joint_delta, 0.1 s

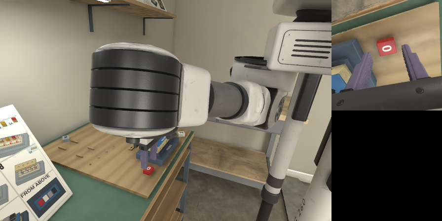R joints -72 105 101 145 90 72 -68, 523 10 59, 0 0 -100, 6 100 0, 48. Torso joints 679. Base. Camera 275 495 450, 35 -87 -36, -92 -39 5

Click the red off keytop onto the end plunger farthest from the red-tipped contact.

R500498504498502499501500 B500500500
